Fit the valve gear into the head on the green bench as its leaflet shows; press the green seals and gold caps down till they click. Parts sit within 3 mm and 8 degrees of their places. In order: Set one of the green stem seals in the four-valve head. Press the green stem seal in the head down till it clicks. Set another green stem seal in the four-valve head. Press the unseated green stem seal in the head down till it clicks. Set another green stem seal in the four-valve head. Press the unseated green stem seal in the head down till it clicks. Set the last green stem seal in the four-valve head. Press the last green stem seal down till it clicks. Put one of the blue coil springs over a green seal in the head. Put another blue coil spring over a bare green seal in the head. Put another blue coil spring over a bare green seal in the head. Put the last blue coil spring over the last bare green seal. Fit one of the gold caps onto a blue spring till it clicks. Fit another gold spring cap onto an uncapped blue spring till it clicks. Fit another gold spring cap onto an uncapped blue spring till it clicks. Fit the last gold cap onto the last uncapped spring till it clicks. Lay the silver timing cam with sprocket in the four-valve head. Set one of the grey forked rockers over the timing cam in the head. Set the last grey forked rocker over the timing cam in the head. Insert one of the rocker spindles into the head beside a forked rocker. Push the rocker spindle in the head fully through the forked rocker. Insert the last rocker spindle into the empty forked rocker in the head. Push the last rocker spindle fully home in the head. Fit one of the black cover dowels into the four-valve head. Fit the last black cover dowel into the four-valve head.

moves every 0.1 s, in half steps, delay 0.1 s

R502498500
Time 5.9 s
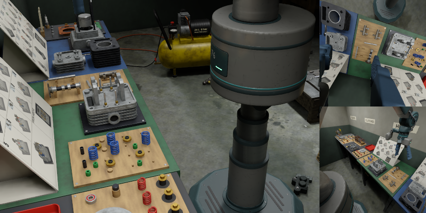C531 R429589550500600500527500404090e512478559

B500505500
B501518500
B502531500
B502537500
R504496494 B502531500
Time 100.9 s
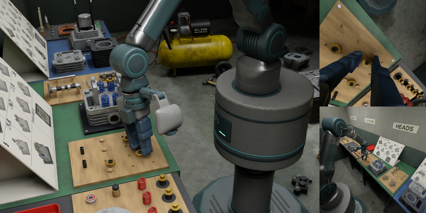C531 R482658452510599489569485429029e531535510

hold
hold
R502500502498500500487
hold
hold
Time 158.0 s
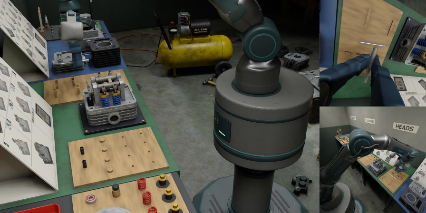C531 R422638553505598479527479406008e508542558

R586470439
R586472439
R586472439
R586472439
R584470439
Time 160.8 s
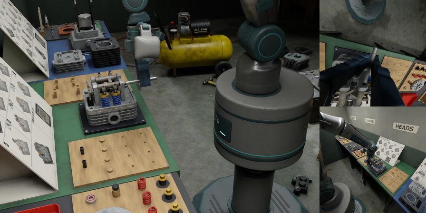C531 R480636510506598479527478406008e552518544

R492498500
R490498499
R492498498
hold
hold
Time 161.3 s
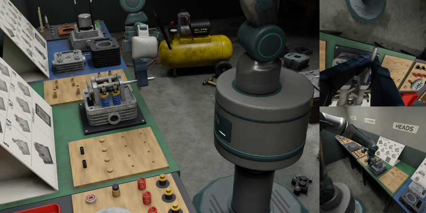C531 R478636510506598479527478406008e550519544

hold
hold
R492498498
R482498495
R474498493
R472498492
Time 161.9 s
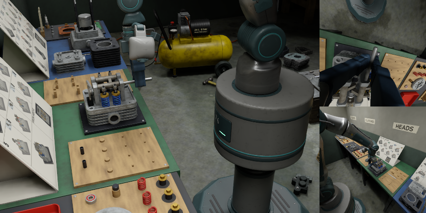C531 R476636509506598479527478406008e548519543

R474498493
R478498495
R488498497
hold
hold
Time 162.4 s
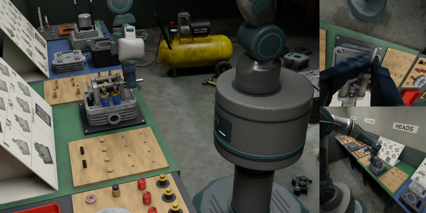C531 R470636507506598479527478406008e543521542

hold
R502498500500500500510
hold
hold
hold
R506498500
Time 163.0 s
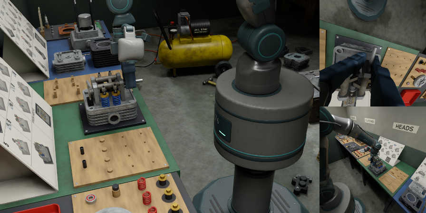C531 R469636507506598479527478406019e543521542

R516498501
R534496504
R553496511
R565498516
R561498517
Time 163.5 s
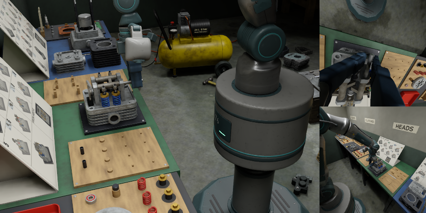C531 R476636508506598479527478406019e548519543

R541498518500500500500
R515498525
R495498522
R485498509
R480498497
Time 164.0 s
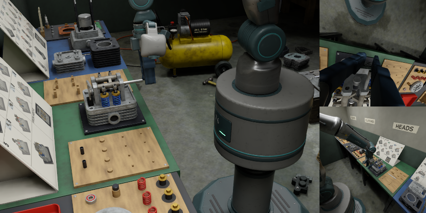C531 R484636513505598479527478406019e555517545

R472498490
R464498490
R462498490
R466498490
R474496493
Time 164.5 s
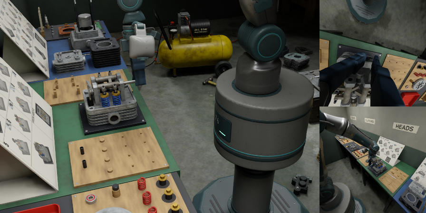C531 R476636511506598479527478406019e548519544

R480496495
R484498495
R488498495
hold
hold
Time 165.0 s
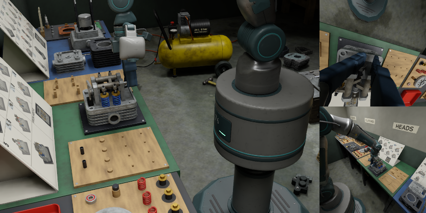C531 R470636510506598479527478406019e544521543

R508486502
R514472505
R509448511500496502500
R493434520500490500497
R464450544504470500500
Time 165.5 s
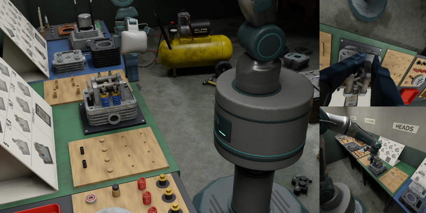C531 R471631511505598479528478407019e548519544

R438482565506450502500
R426504574508434504500
R430510572510426507500
R436510569510424509500
R438510565508424508500
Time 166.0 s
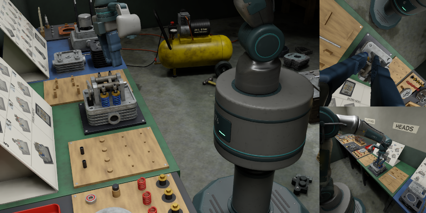C531 R456625526510599488568484429016e536524545

R438510563507422510500
R436512563505422510500
R434516562503424512500
R434526562503426512500
R445550553501430512500
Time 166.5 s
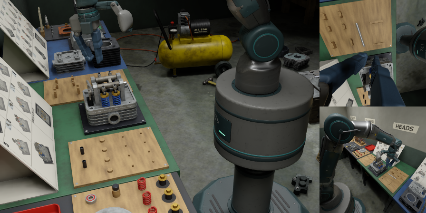C531 R438629543506600498599493490016e523530548

R458576540501436510500
R473590525500456508500
R485590511500478504500
R498570504
R502546500502498502500
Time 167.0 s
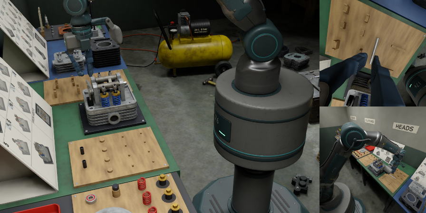C531 R428648552500600499593500537016e512539552

R502520500
R502504498
hold
hold
hold
hold
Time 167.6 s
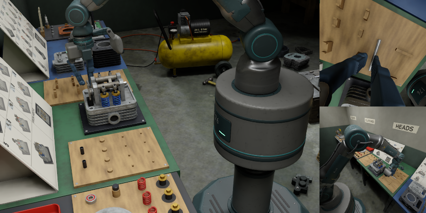C531 R428655552500600500593500538016e510541552

hold
R502498496
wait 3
R502502500
R502506500
R502510500
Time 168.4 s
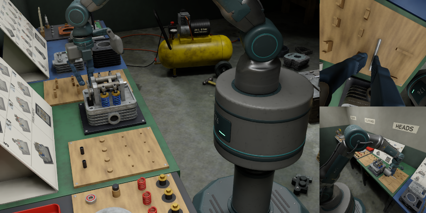C531 R428655552500600500593500538016e510541552

R502510502
R497506516
R490500532
R483500545
R481500553
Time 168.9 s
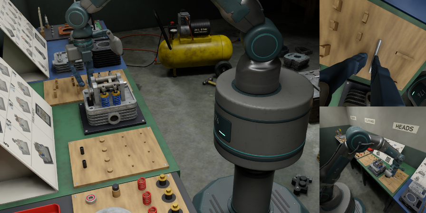C531 R426657555500600500593500538016e508542553

R481500555
R483500555
R481500555
R481500553
R483500547
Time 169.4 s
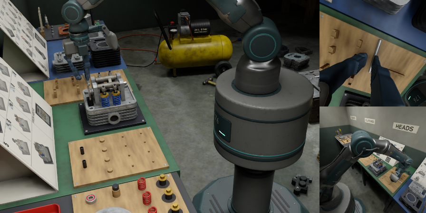C531 R421657569500600500593500538016e504547560

R488500539
R493492526
R499486512502500498500
R499484510504500492500
R497490516505500486500
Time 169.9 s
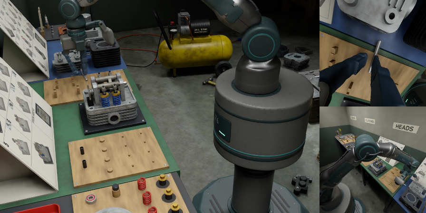C531 R417656578500600500593499538016e502550564

R495498526507500480500
R494498530509500476500
R494496530511500475500
R494496528511500477500
R497498522507500482500
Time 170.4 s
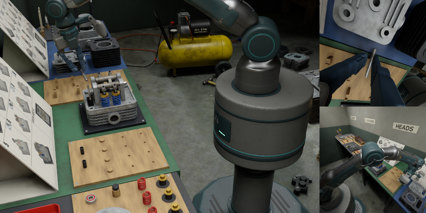C531 R415655584518598507591480537016e493562565

R499498516505500488500
R504496508
R504496500502500498500
hold
R502498498
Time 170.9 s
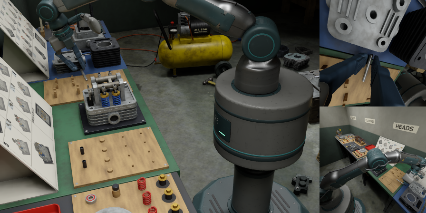C531 R415655588528595511588470536016e488570566

hold
R506506498
R510516499
R510522499
R510520499
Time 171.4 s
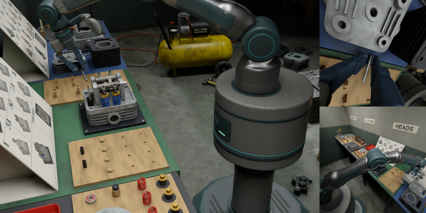C531 R415657588528595512588469536016e488570566

R508516496
R504508498
R502502498
hold
R502498498500500500484
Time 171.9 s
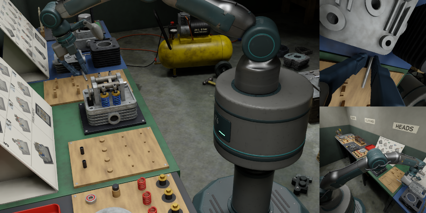C531 R416661588528595512588469536016e488570566

hold
hold
hold
hold
hold
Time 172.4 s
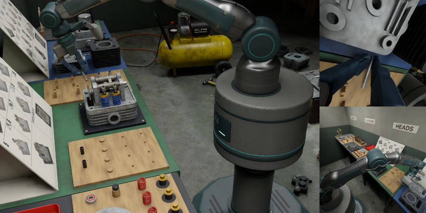C531 R416662588528595512588469536008e488571566

hold
hold
R508472494
R517450487500504500500
R538440466500518502500
R559446445500532500500
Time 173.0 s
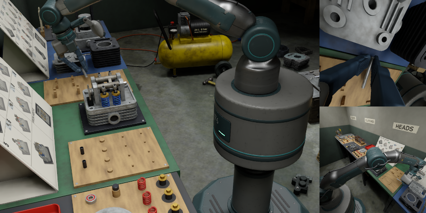C531 R418657587528595511589469535008e490567565

R576452430500542500500
R580460424500550498500
R582464422498558498500
R583466420498562498500
R582464422498566500500
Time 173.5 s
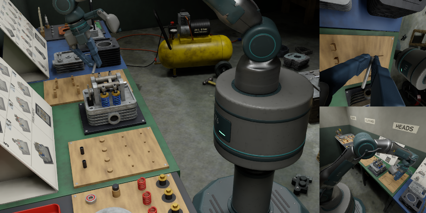C531 R436646570530595500595470497008e504546560

R580464422498568500500
R581464420498570498500
R581466420498570498500
R578466422498568500500
R578464422498564500500
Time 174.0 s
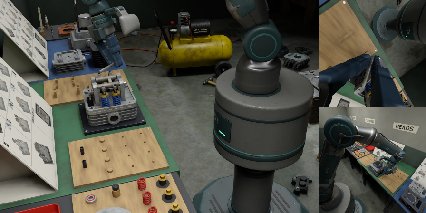C531 R457637550524596483576471442008e525529555

R578464422498560500500
R578468424498556500500
R578480426498548498500
R572496432498538498500
R549520453498522500500
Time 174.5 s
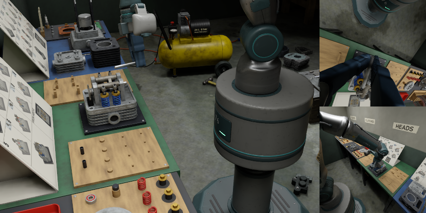C531 R478630530511596473536470412008e552518550

R523536477498510500500
R500528492
R490510495
R492498498
hold
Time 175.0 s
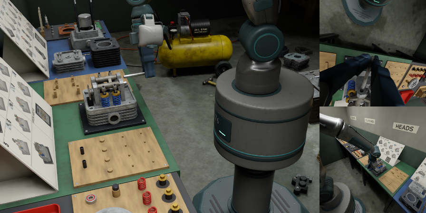C531 R483636523509595471526469408008e554518549

hold
R502496500
hold
R500498500
R498498500500500502500
R494496500
R494496500500500502500
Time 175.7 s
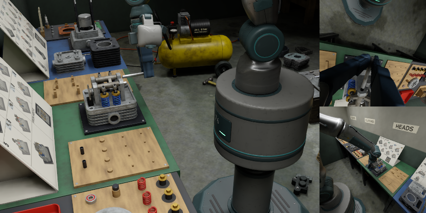C531 R483636523509595471527470409008e554518549

R494498498
R492498498
hold
hold
R500498498
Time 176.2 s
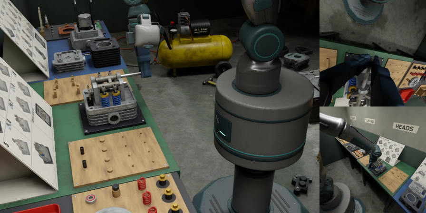C531 R481635523508595471527470408008e552518548

hold
hold
R492498498
R482498495
R472498492
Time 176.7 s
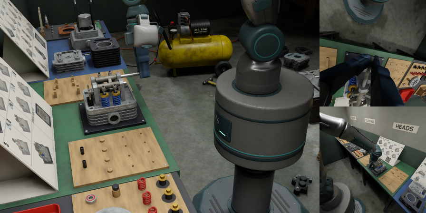C531 R479635522508595471527470409008e552518548

R468496490
R461496488
R457498488
R462498490
R474498493
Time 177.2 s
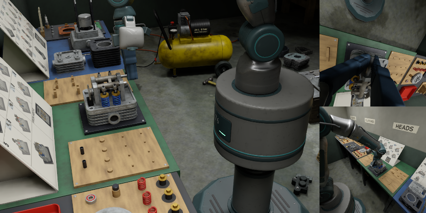C531 R469635519508595471527470408008e543521547

R488496495
hold
R502498500500500502500
R502498500
hold
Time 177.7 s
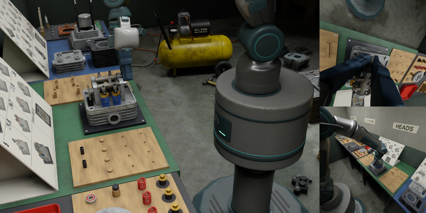C531 R466635518508595471527470408008e541522547

R502498500500500500510
hold
hold
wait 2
R506496498
R514494497
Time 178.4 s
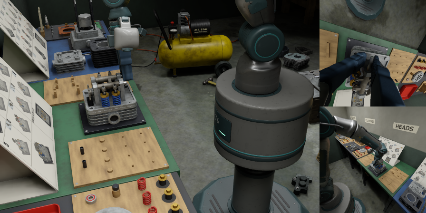C531 R466635518508595471527470408018e541522547

R528496502
R538498508
R539498510
R536498510
R519498513504500500500
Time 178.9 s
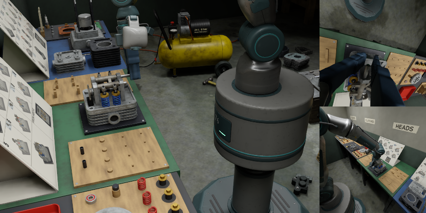C531 R473635520507595471527470409018e547520547

R505500514510500503500
R497502514512500503500
R495500512510500503500
R490500507506500502500
R486498499
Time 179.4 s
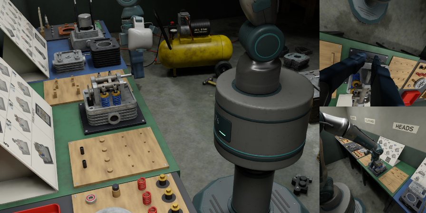C531 R475636523506597477527477407018e549519547

R482498495502500500500
R478498493
R478498493
R482498495
R484498497
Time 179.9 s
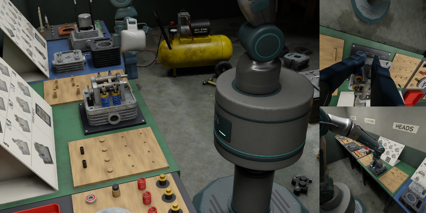C531 R469636522505598479527478406018e545520546

R486498497
R492498498
hold
hold
R508486500
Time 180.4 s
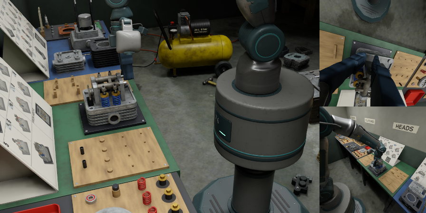C531 R467636521506598479527478406018e542521546

R514472501
R512446495
R501432478500496500497
R481450447504490500500
R463482416506482500500
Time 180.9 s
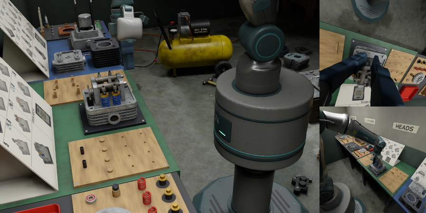C531 R467625518505598479529479407015e548519546

R455504399508476502500
R456510397508474504500
R457510400508472506500
R457512402508470506500
R457512402508468506500
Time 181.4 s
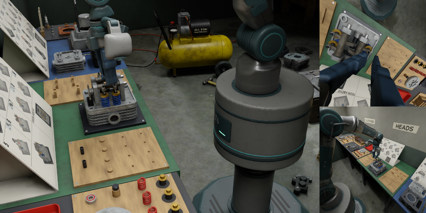C531 R456626492506599489550487414015e535525535

R455512401508468506500
R455512401508470508500
R455516403506472508500
R461534414506476506500
R466558428504478506500
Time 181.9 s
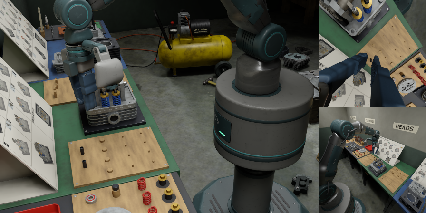C531 R444631465502600498572497431015e522538517

R477578451502484506500
R487584475500492504500
R496568492
R498546500498498502500
R502520502
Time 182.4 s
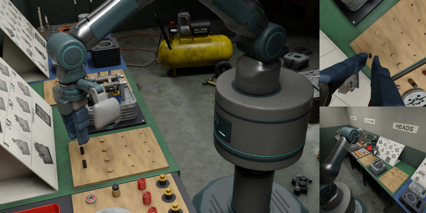C531 R440650455500600500579500438015e513551507

hold
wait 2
R500498502
hold
R500502504
R500512504
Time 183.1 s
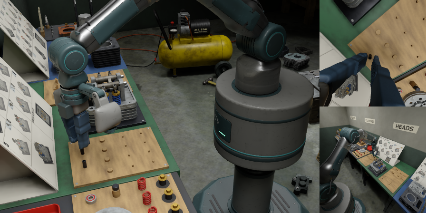C531 R440652455499600500579501439015e513551506

R500520504
R500524504
R500520504
R500514504
R502508504
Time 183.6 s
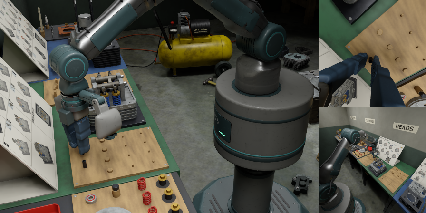C531 R439657456499600500579500439015e511553506

hold
R502498502
hold
R502496502500500500491
hold
hold
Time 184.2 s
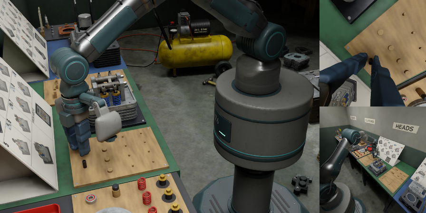C531 R439659456499600500579501439015e511554506

hold
R500498502
hold
R500498502500500500497
hold
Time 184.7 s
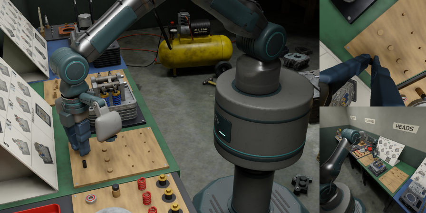C531 R439658456499600500579500439009e511554506

hold
R500490502
R500478502
R502460504
R504444506
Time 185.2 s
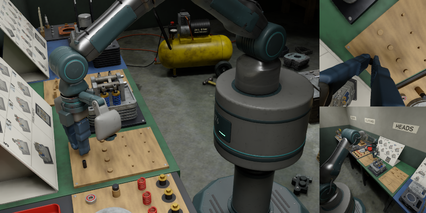C531 R439657456500600500579500439008e511553506

R505422512500502500500
R509406521
R516408541
R525420563498502498500
R529442584
